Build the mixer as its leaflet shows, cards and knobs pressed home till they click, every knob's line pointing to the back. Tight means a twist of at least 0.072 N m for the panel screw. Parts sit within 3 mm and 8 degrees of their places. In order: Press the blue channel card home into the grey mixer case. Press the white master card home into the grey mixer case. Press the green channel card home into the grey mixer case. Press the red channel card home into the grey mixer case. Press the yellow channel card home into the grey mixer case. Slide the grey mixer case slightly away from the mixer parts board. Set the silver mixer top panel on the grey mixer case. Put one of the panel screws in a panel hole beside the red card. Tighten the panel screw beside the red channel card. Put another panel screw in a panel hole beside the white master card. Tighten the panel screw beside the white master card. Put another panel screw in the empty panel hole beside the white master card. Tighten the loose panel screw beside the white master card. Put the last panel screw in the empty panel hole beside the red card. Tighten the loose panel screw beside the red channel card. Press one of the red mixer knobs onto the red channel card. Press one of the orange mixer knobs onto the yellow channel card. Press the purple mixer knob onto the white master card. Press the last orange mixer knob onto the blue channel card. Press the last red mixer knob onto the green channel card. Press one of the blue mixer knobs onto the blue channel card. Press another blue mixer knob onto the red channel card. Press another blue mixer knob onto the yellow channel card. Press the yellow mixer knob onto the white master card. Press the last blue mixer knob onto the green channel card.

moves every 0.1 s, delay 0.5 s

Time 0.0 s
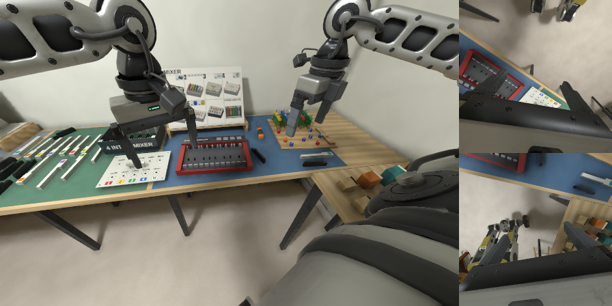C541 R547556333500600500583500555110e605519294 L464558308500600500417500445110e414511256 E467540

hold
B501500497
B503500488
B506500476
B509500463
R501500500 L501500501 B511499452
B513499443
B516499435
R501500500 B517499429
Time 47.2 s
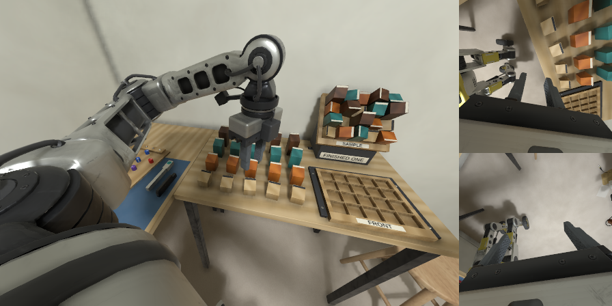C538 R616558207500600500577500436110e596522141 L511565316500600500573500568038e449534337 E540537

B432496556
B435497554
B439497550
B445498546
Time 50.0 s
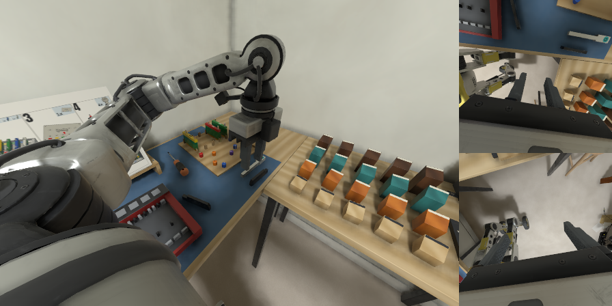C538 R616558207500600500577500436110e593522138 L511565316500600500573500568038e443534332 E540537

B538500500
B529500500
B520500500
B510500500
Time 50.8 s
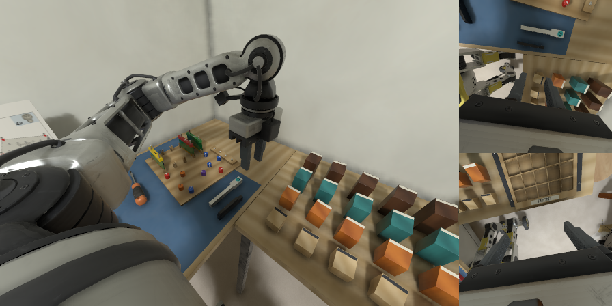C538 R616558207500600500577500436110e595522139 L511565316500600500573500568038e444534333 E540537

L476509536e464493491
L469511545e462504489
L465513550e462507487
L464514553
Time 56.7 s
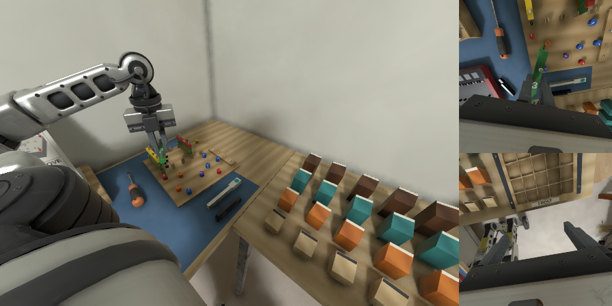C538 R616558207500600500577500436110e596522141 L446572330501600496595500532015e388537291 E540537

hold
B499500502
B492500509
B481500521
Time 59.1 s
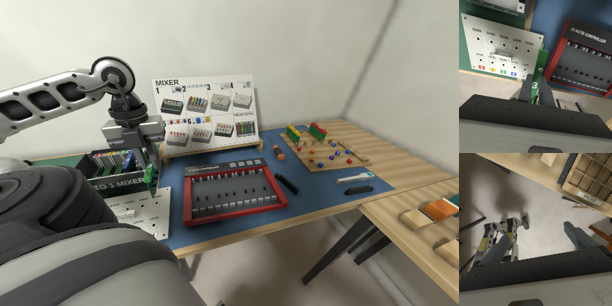C538 R616558207500600500577500436110e596522141 L446572320502600495596500526015e386534285 E540537

hold
hold
L498500501
L488500507e497492490
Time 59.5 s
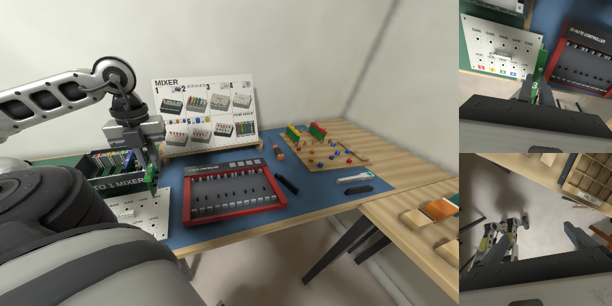C538 R616558207500600500577500436110e596522140 L446572320502600494596500526015e386534285 E540537

L475500516e495490484
L460500526e496486482
L449500534500499500500
L442499537
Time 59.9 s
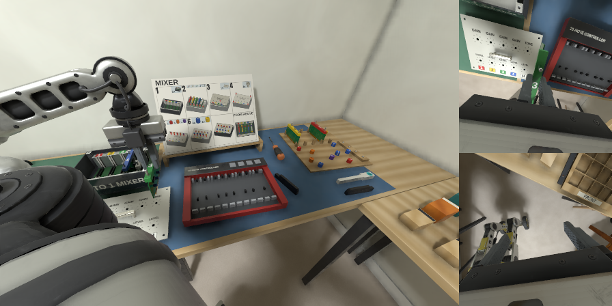C538 R616558207500600500577500436110e596522140 L445572320501600494597500525015e386534285 E540537

L440500538
L439500538e503489506
L440500539501499501500e505491514
L443501538e506499520
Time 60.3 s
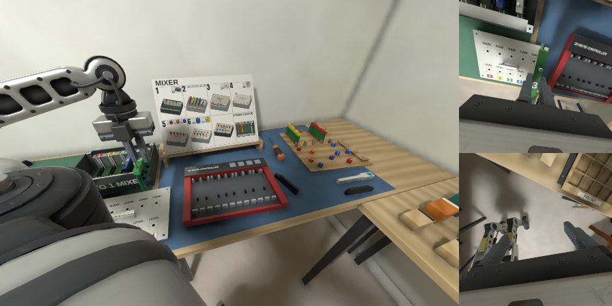C538 R616558207500600500577500436110e596522140 L433572328502600494597500526015e384531280 E540537

L448504534
L464515523
L481525513
L493528505
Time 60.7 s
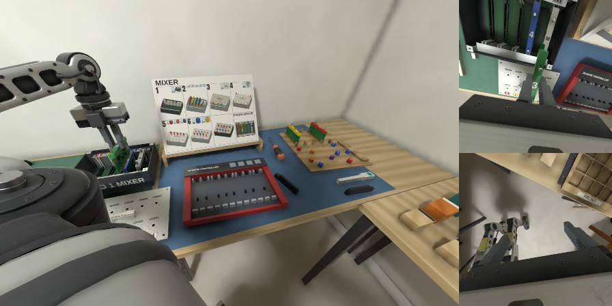C538 R616558207500600500577500436110e596522140 L404572347502600494596500527015e385526281 E540537

L498524502
L500514500
L501505500
hold
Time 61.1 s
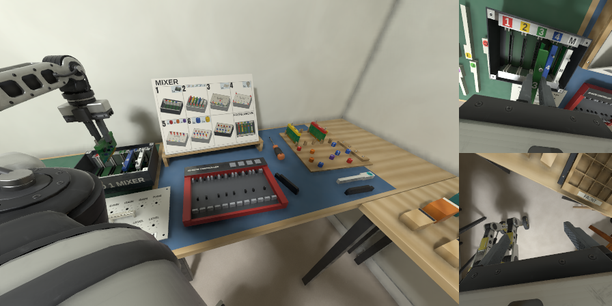C538 R616558207500600500577500436110e596522140 L389576356502600494596500528015e387527287 E540537

hold
L502504499
L502508498500501500500
L501508499
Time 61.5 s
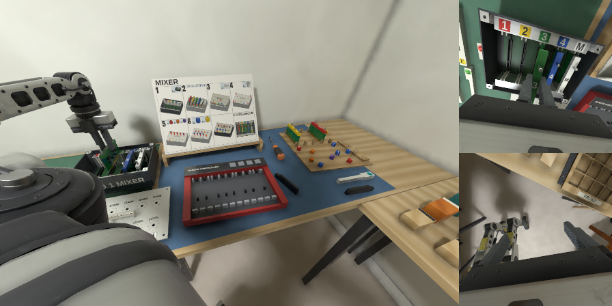C538 R616558207500600500577500436110e596522140 L388585357502600495596500527015e387528288 E540537

L500507500
L500504501
L500502502
L500504501503500501500
L500509498505500501500
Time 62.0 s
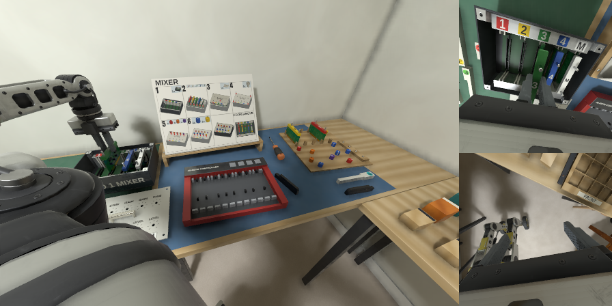C538 R616558207500600500577500436110e596522140 L388587357501600495596500527015e387528288 E540537

L500516498505500501500e496503491
L501522499e498506496
L501523500
L501521499
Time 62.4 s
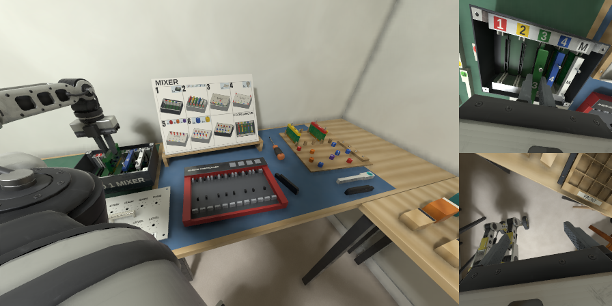C538 R616558207500600500577500436110e596522140 L388588357502600495596500527015e387528288 E540537

L500518499
L500520499
L500519500
hold
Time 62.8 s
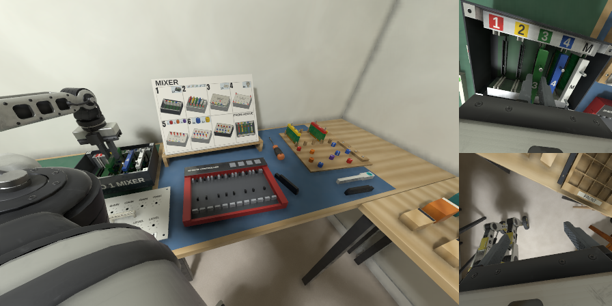C538 R616558207500600500577500436110e596522140 L388597356500600500596500526015e386529285 E540537

hold
L500507500
L500499500
L501497500
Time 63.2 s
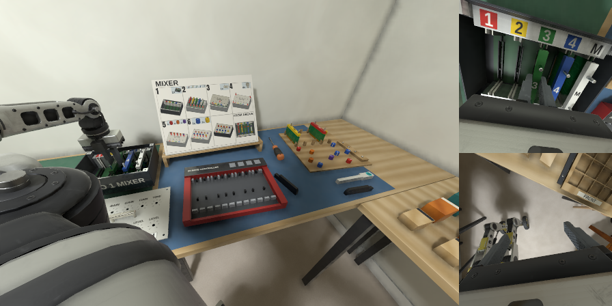C537 R616559207500600500577500436110e595522141 L388600357500600501596500526015e386530287 E540537

L501497500499500500520
hold
hold
hold
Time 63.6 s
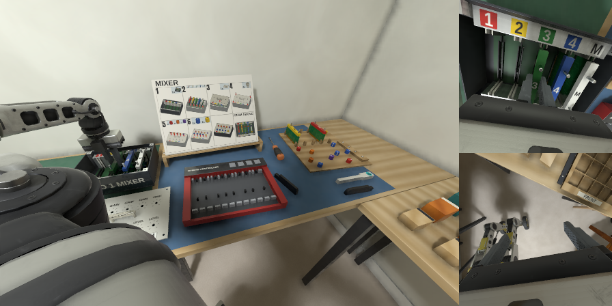C538 R616558207500600500577500436110e596522140 L388600356500600501596500526015e386529285 E540537

L499498500
L500487500
L503475499500500500503
L519471493500497500500e498496493
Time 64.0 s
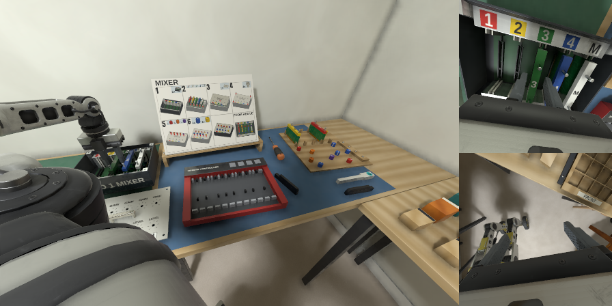C538 R616558207500600500577500436110e596522140 L389599356500600501596500526035e386529286 E540537

L537474487500493500500e497497490
L552483483500491500500e498498493
L561494480500490499500e499498496
L565500478499489499500e501499503
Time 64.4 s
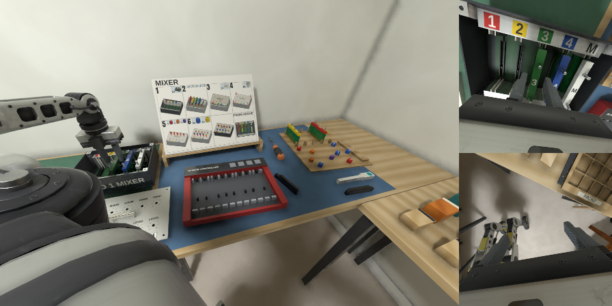C538 R616558207500600500577500436110e596522140 L389596356500600500596500526035e386529285 E540537

L566501478499488500500e503499510
L566501478500488500500e506503518
L566501478500489499500e508505523
L566500479499489499500e511509531
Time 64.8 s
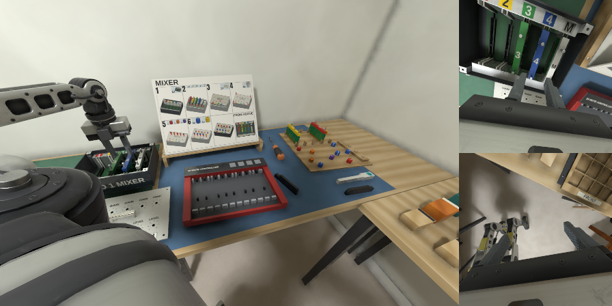C538 R616558207500600500577500436110e596522140 L409586350500600501593500538038e385527282 E540537

L565500479499489499500
L563500480500489499500
L558501480500490500500
L544501485499492500500
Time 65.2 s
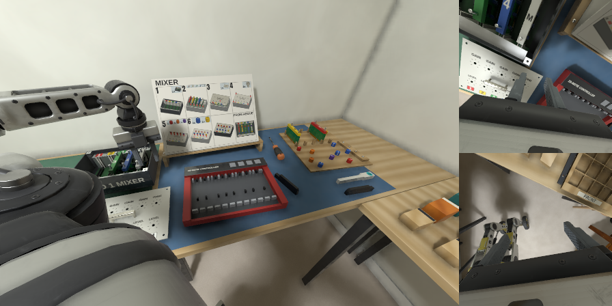C538 R616558207500600500577500436110e596522140 L437586340499600501585500553038e387528288 E540537

L529500490499494499500
L514500495
hold
L500500501500500500500
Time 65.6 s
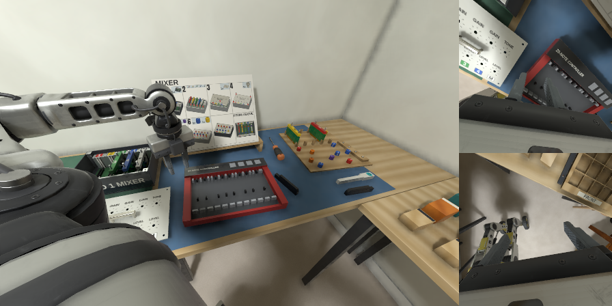C538 R616559207500600500577500436110e596522140 L461587333500600500577500564038e393532301 E540537

L500500501
hold
B501500499
B505500493
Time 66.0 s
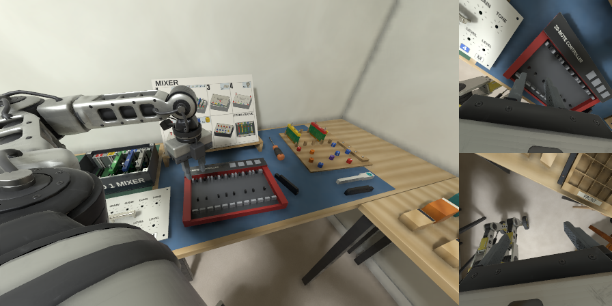C538 R616559207500600500577500436110e596522140 L471587329500600500572500569038e401535311 E540537

B514500482
B524499468
R501501500 B533499456
B541498445
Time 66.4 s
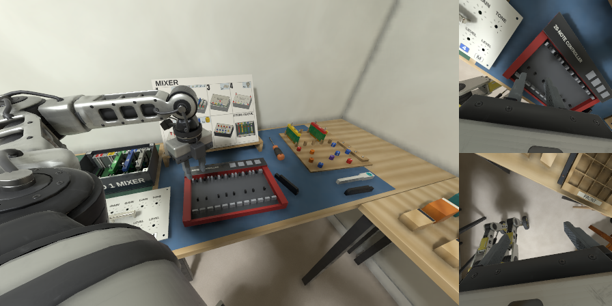C538 R616558207500600500577500436110e596522140 L472587329500600500572500569038e402535312 E540537

L501500500 B548497436
B553496429
B556496425
L501500500 B557496423
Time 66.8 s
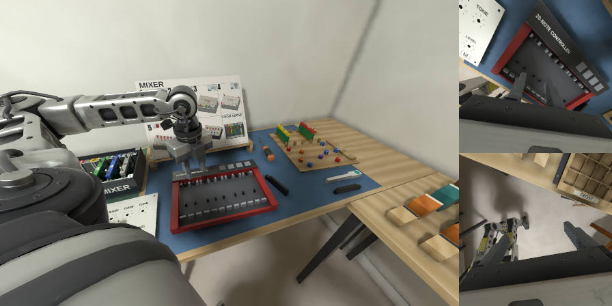C538 R616558207500600500577500436110e596522141 L472587329500600500572500569038e399535309 E540537

R500500499 B556496424
B554497427
B550497433
B544497440
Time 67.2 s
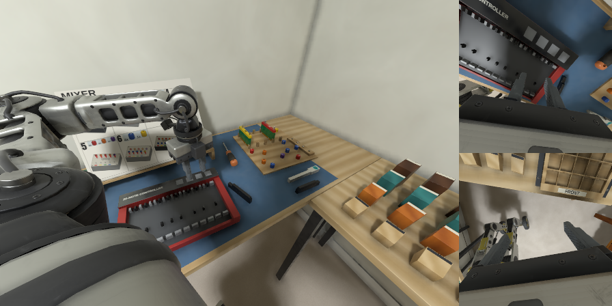C538 R616558207500600500577500436110e595521140 L472587329500600500572500569038e402536312 E540537

L499500499 B537498450
R500500499 B529499461
B519500474
R499500501 B509500487
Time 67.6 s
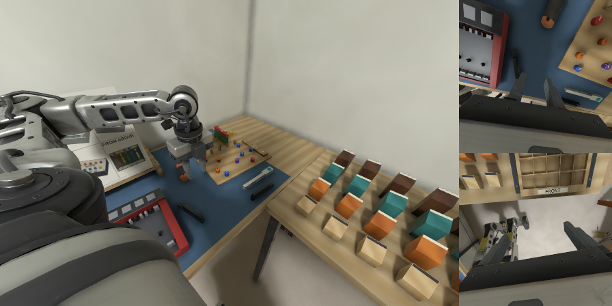C538 R616558207500600500577500436110e595521140 L472587329500600500572500569038e402536312 E540537

L498499499
hold
R500499500
hold
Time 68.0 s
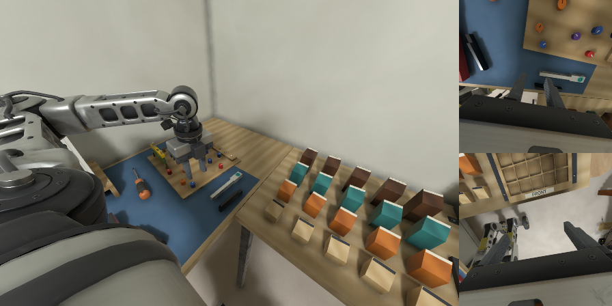C538 R616559207500600500577500436110e595521140 L472587329500600500572500569038e400536310 E540537

hold
hold
L495500511
L489500524
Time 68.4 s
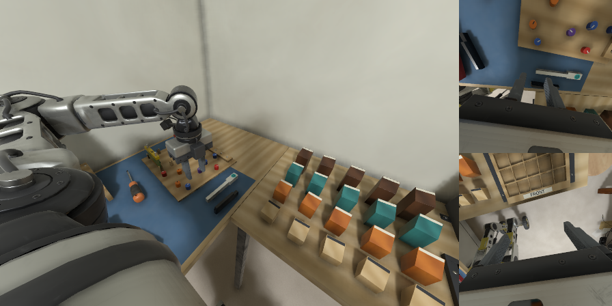C538 R616558207500600500577500436110e596522140 L471587329500600500572500569038e402535312 E540537

L482500539500499500500
L478500550
L475500557500499500500
L473500559
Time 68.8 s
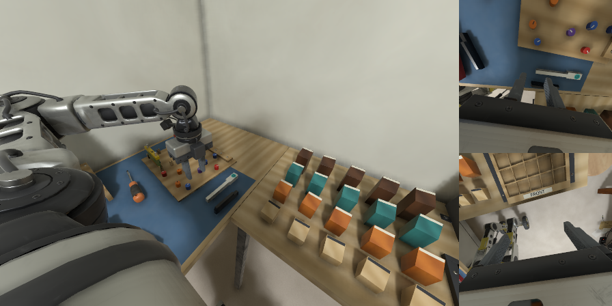C538 R616558207500600500577500436110e596522140 L471587331500600500572500569038e401535311 E540537

L473500560501499500500
L473501560
L473501560
L474500560501499500500
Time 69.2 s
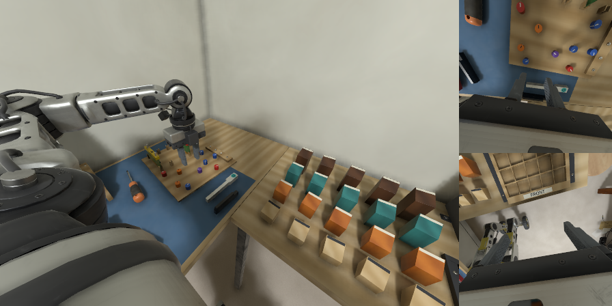C538 R616558207500600500577500436110e596522140 L462587350500600499572500570038e401535311 E540537

L476500555
L479500549501499501500
L484504536
L491510522
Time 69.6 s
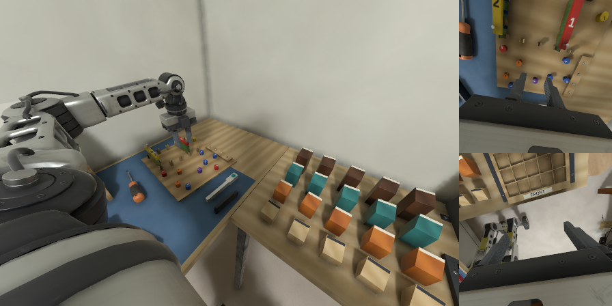C538 R616558207500600500577500436110e596522140 L450587376500600499571500571038e408538318 E540537

L496509510
L499504504
hold
hold
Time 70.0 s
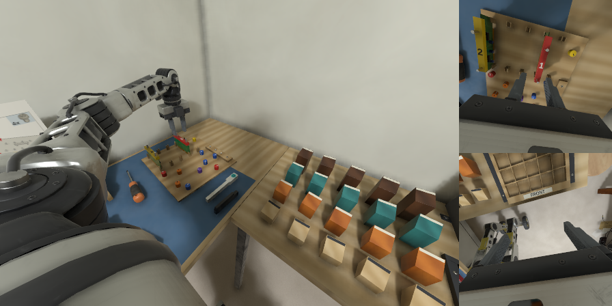C538 R616558207500600500577500436110e596522140 L441588396500600499570500572038e422541327 E540537

L501508499
L500516499
L500519499
L500518499
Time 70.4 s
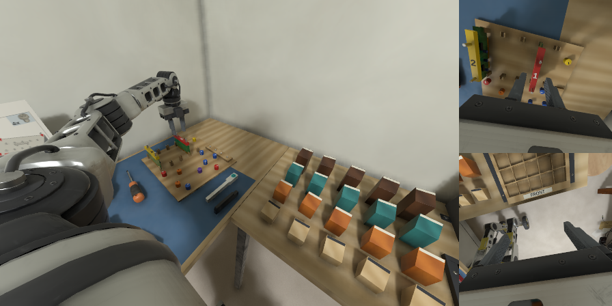C538 R616558207500600500577500436110e596522140 L440590398500600500570500572038e425542328 E540537

L500516499
L500513500
L500507500
L500503500
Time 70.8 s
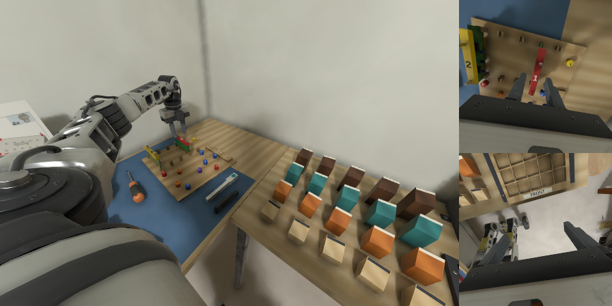C538 R616558207500600500577500436110e596522140 L440594398500600500570500572038e424543328 E540537

L500500500
L500500500500500500463
hold
hold
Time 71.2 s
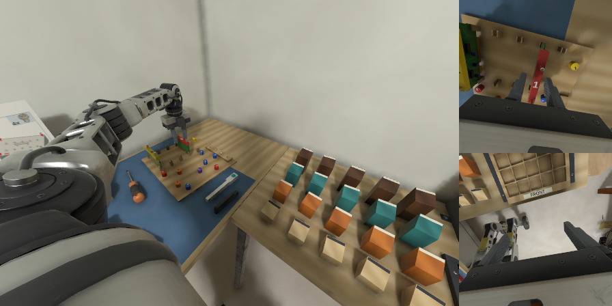C538 R616558207500600500577500436110e596522140 L440601398500600500570500572038e424545328 E540537

hold
hold
hold
hold
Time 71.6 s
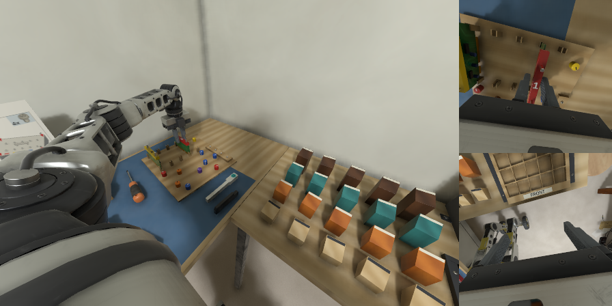C538 R616558207500600500577500436110e596522140 L440601398500600500570500572015e424545327 E540537

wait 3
L499489499
L499476499e497488501
L500462500
L500453499
L501447493499501500500
L501449484499503500500
L501468469500507500500
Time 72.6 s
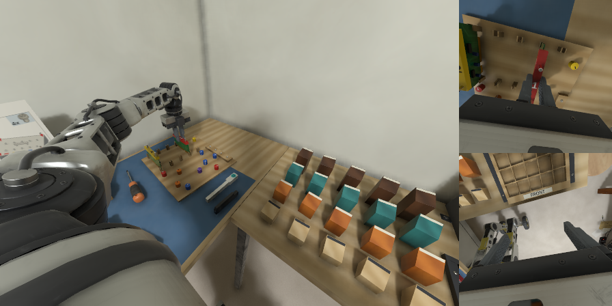C538 R616558207500600500577500436110e596522140 L439596398500600500570500572015e423543327 E540537

L501488455499510499500
L502499445498512499500
L503501437498513499500
L504501432498514499500
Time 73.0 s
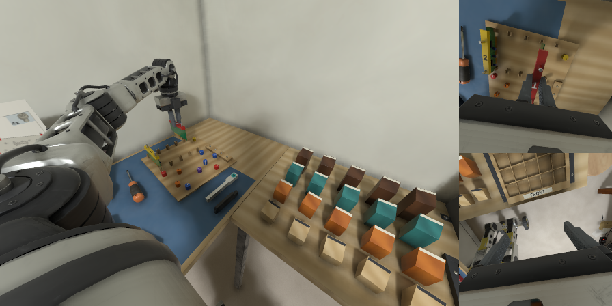C538 R616558207500600500577500436110e596522140 L440575395500600500571500570015e422536327 E540537

L503500431497515499500
L503501431497515499500
L504501431497515499500
L504501432498515499500e479496460
